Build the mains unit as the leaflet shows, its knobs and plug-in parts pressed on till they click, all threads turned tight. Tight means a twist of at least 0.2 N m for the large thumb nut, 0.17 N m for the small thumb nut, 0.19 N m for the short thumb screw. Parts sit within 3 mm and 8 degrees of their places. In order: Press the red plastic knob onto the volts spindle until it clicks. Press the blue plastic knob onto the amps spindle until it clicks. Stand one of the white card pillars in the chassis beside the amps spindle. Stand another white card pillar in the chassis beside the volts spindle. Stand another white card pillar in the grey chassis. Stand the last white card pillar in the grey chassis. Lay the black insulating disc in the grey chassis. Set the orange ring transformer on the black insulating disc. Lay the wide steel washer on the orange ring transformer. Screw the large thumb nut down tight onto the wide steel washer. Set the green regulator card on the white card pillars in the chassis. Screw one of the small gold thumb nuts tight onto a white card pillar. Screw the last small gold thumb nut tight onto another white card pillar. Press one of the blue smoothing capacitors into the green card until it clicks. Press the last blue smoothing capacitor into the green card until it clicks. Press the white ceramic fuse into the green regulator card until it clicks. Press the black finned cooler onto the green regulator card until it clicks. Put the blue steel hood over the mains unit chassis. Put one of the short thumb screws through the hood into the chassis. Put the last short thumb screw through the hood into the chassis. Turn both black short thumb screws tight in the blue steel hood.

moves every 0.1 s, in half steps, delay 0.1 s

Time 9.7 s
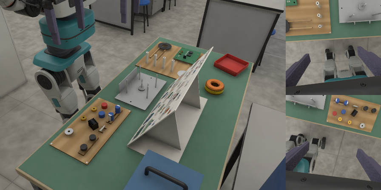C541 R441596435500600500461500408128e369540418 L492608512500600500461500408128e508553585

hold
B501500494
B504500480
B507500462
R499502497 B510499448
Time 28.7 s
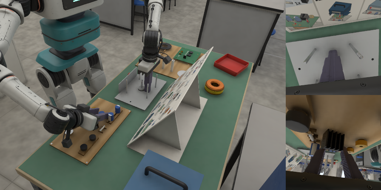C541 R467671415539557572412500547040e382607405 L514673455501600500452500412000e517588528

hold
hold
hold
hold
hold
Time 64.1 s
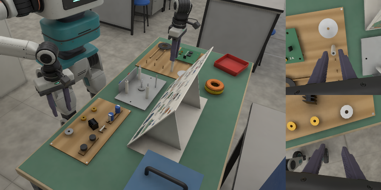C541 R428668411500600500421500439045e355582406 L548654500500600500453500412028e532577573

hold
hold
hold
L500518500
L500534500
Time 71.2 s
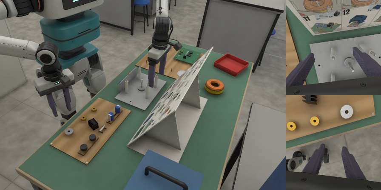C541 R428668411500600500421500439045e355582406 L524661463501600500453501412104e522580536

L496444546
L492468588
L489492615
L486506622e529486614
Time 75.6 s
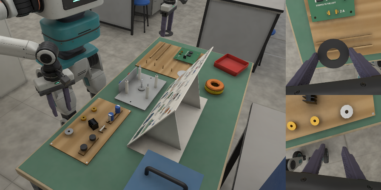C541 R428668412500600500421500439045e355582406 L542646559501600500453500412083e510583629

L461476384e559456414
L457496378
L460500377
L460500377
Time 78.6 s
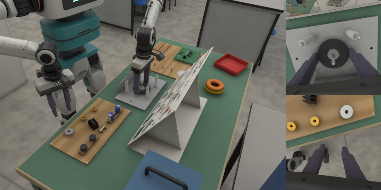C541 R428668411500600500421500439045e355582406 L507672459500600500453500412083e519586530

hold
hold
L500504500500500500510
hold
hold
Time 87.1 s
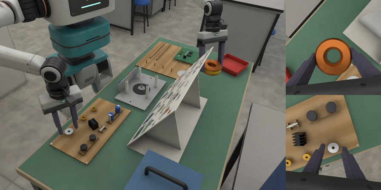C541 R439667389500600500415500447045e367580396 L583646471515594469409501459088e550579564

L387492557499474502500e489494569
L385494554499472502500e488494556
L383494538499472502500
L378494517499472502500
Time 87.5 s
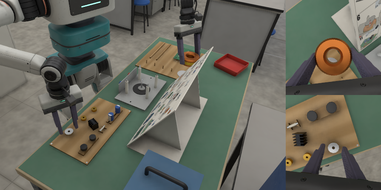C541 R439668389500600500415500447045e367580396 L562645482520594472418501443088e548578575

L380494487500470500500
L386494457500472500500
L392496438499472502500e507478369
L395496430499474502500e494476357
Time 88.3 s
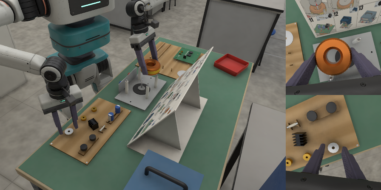C541 R439668389500600500415500447045e367580396 L515649462530594483448501415088e546574532

L467586480497492501500e479548450
L488570493e491540479
L498540499500500500500
L501512503
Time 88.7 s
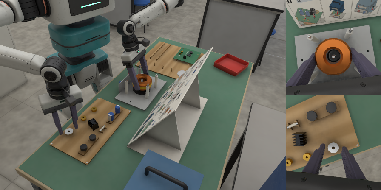C541 R439667389500600500415500447045e367580396 L509666458530594484453500412088e541583519

hold
hold
hold
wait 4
L498498499
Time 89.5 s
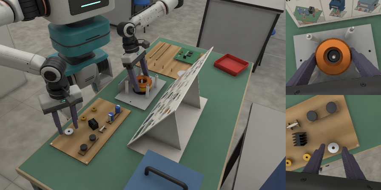C541 R439668389500600500415500447045e367580396 L509667458530594484453500412088e541584519

L496504498
L496506500
L497504501
L500504500
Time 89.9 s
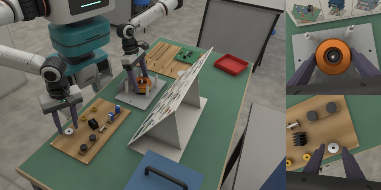C541 R439668389500600500415500447045e367580396 L509669458531594484453501412088e541585519

L500504500
hold
hold
L499494502
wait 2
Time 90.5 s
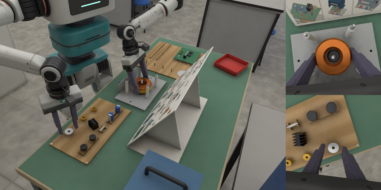C541 R439668389500600500415500447045e367580396 L509670458530594484453500412088e541586519

L498494499
L501500498500500500511
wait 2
L499500502
R500508500 L499490502
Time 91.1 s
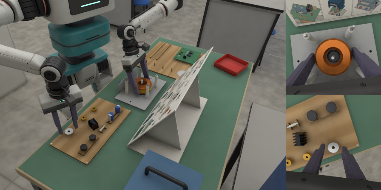C541 R439668389500600500415500447045e367580396 L509670458530594484453500412099e541586519

R500528500 L501460503
R500536500 L514434508502500501500
R499522502 L543422516502500505500
R499506502 L572432524504500510500
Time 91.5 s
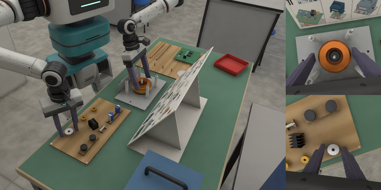C541 R439672389500600500415500447045e368581396 L510662459530594484453500412099e542582521

L597460534508500512500e530476588
L608486538509500515500e525490591
L611498540507500514500
L609502552507500514500
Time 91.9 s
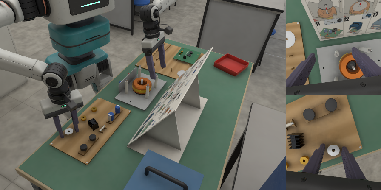C541 R439673389500600500415500447045e368582396 L533652466520597489452500412099e549577544

L599502569507500514500
L587504584509500515500e504504584
L576508592509500515500
L566522586508500512500
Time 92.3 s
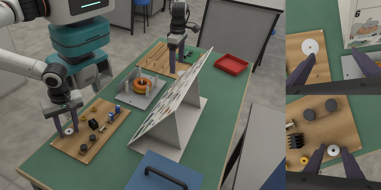C541 R439673389500600500415500447045e368582396 L551653479510599494452499412099e551579558

L550554562508500512500
L536572534507498509500
R501500498 L518566514
L507544505
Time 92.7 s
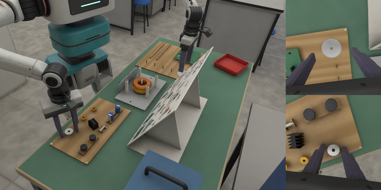C541 R439673389500600500415500447045e368582396 L564664494500600500453500412099e550585567

L502520501
L500504500500500500500
hold
hold
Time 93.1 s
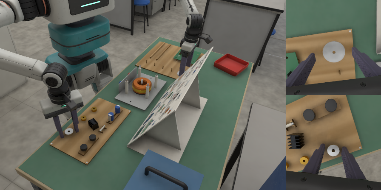C541 R439673389500600500415500447045e368582396 L564668494500600500453500412099e550586566

L500500500500500500488
hold
hold
hold
hold
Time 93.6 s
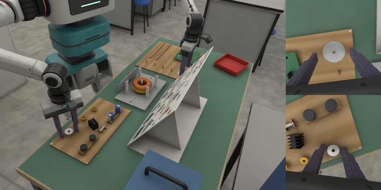C541 R439673389500600500415500447045e368582396 L564668494500600500453500412087e550586566

hold
L500508500
L498526499e500504494
L496536500e501504492
L497522501e500502500
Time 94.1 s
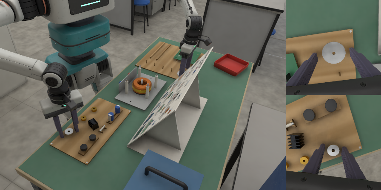C541 R439673389500600500415500447045e368581396 L563672494500600500453500412087e550586566

L500506500e500502500
L500502500e500500500
Le500500500
hold
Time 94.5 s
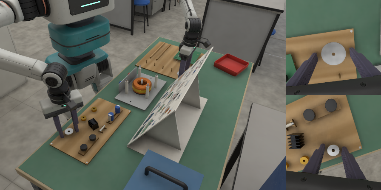C541 R439673389500600500415500447045e368582396 L563674494500600500453500412087e550587565

L500502500500500500473
hold
hold
hold
hold
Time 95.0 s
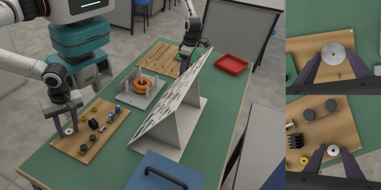C541 R439673389500600500415500447045e368582396 L563674494500600500453500412064e550587565

hold
L498490499500500500494
L494458500
L477428493
L442418483
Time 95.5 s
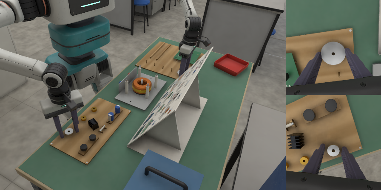C541 R439673389500600500415500447045e368582396 L563670494500600500453500412064e550585566

L411430474
L390458467
L381482464e503488451
L379490456e502486438
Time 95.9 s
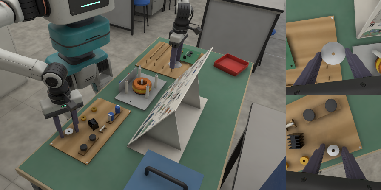C541 R439673389500600500415500447045e368582396 L542655488501600500453500412064e551580560

L384490445e497488414
L395488428e490488398
L411486413500502500500
L428488403
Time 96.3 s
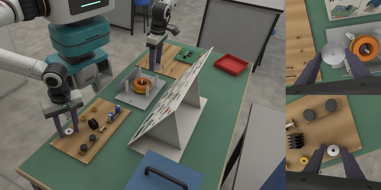C541 R439673389500600500415500447045e368582396 L518653474501600501453501412064e548577538

L445500412
L468520446
L488530478
L498520495
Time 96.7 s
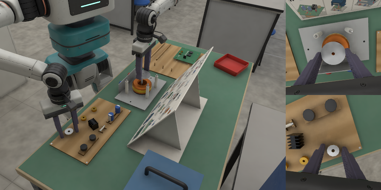C541 R439673389500600500415500447045e368582396 L508654460501600501452502412064e543578525

L501506498
hold
hold
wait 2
L502500501
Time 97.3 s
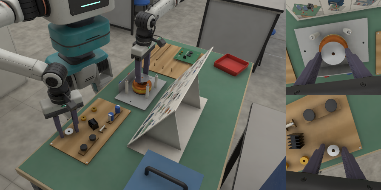C541 R439673389500600500415500447045e368582396 L507656459501600500452501412064e543580524

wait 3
L498506499
L498510499
L498510499
L500510500
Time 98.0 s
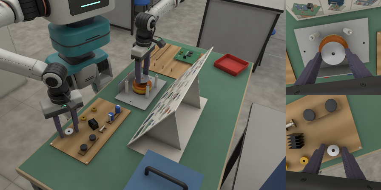C541 R439673389500600500415500447045e368582396 L507658459501600500452501412064e543580524

L500514500
L500518500
L500518500
L500516500
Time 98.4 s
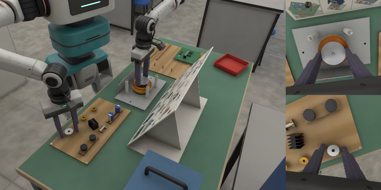C541 R439673389500600500415500447045e368582396 L507661459501600500452501412064e543582524

L499510502
hold
hold
R500500500500500500460 L500502500500500500540
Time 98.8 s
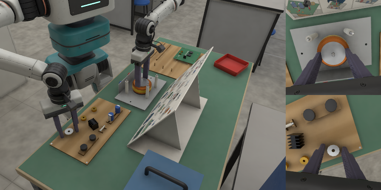C541 R439673389500600500415500447045e368582396 L507663459501600500452500412064e543583524

R500500500500500500460 L500502500500500500540
R500500500500500500460 L500502500500500500540
L500502500500500500540
R500500500500500500469 L500504500500500500540
L500500500500500500526
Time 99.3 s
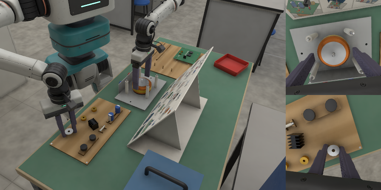C541 R439673389500600500415500447031e368582396 L507663459500600500453500412104e543584524

hold
hold
hold
hold
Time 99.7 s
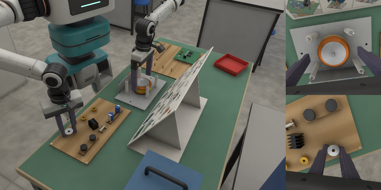C541 R439673389500600500415500447031e368582396 L507663459500600500452500412128e543584524

R502496501 L502496501
R509468504500498500500 L505470504500502500500e503478508
R522440514500494500500 L512444514500506500500
R555442534500486500500 L534444542502520501500
R586458553500478500500 L557460571503536503500
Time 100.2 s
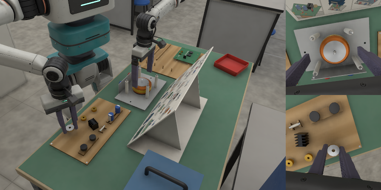C541 R441666390500600500416500446031e369579395 L508656460501600500451500413128e544579526

R606470563500472500500 L572478588504542506500
R609478567500472500500 L576492594505544504500
R605482572500472500500e615484504 L575500596506546502500
R601484574501472498500e609484513 L576502594506548502500e504500601
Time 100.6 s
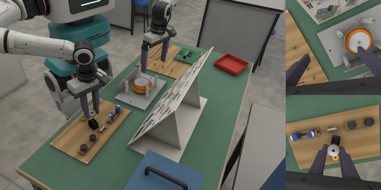C541 R465659405499600500430499429031e397574393 L525651481498600502424500435128e551579553

R594484582501470498500e602488521 L578500595506548502500e497498596
R585482592501470498500 L576498594506546502500e491504589
R578484599501472498500 L575500596506546502500e485506587
R571484605501472498500 L578500595506546500500e481504581
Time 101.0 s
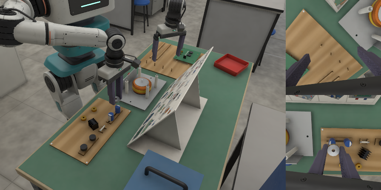C541 R485655424500600500447500415031e419572399 L542651501497600506406500465128e549580574

R566486607501472498500 L579500596506546500500e478506573
R566486607501472498500 L578500595507548499500e476506568
R563488604501472498500 L578500595507548499500
R557494593501476498500 L580500594507546499500
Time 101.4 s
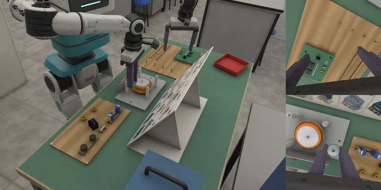C541 R498652444500600500464500407031e434571408 L557651519499599510400500495128e545581587

R537514561501484498500 L580500594507546499500
R520530530501492498500 L575506590505546498500
R507524509 L561532573505544498500
L544558551506538496500
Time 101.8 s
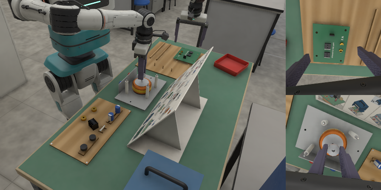C541 R507655459500600500477500403031e446574417 L574651540504599514404500529128e539583598

R499500497500500500500 L523562527503524497500
R499500497 L510548508501510498500
L502526501
hold
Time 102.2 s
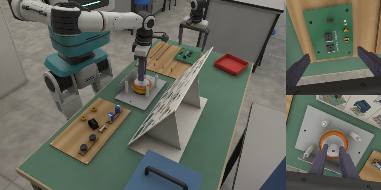C541 R507656459501600500477500403031e446574417 L580663547508599515412500547128e537585601

hold
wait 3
L501500498
hold
hold
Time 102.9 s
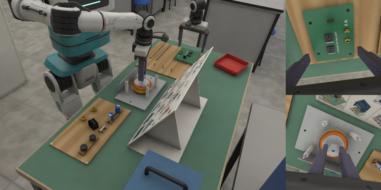C541 R507656459500600500477500403031e446574417 L580664547508599515412500547128e538585601

L498500499
hold
L500502500
R499504502 L500516500
R499508502 L497532501
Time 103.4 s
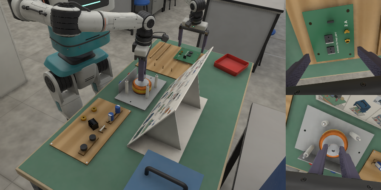C541 R507656459500600500477500403031e446574417 L580664547508599515412500547128e538585601

R499510502 L497538501
R500510500 L497532501
R500512500 L498518499
R500512500 L500506500
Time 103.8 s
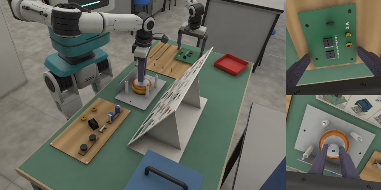C541 R507658459500600500477500403031e446575417 L580671547508599515412500547128e538586600

R500512500
R500510500
hold
hold
